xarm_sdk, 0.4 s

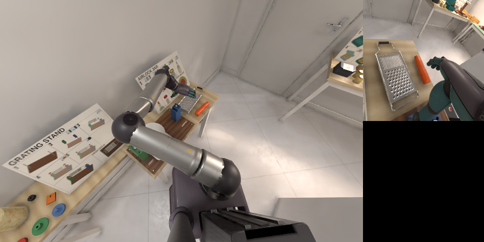R 594 81 168, 15 1 -99, 4 -100 0, 96, tips 15 -26 115, 21 120 115, 4 121 115, -13 124 111, -29 120 90. Base. Camera 11 149 778, 53 -6 -84, -10 -99 0
arm.set_servo_cartesian([594.4, 80.9, 168.0, -180.0, -8.5, 2.2])
arm.set_gripper_position(850)
arm.move_thumb(15.0, -25.5, 115.1)
arm.move_index(21.0, 119.6, 115.0)
arm.move_middle(4.1, 121.4, 114.9)
arm.move_ring(-12.5, 123.9, 110.6)
arm.move_little(-28.9, 119.7, 89.7)
base.move(0.0, 0.0, 0.0)

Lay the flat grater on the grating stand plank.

arm.set_servo_cartesian([621.2, 59.7, 170.4, -180.5, -7.2, 24.1])
arm.move_thumb(14.9, -30.0, 112.7)
arm.move_index(21.0, 122.8, 113.6)
arm.move_middle(4.1, 123.0, 114.6)
arm.move_ring(-12.6, 124.1, 110.1)
arm.move_little(-28.5, 119.9, 89.8)
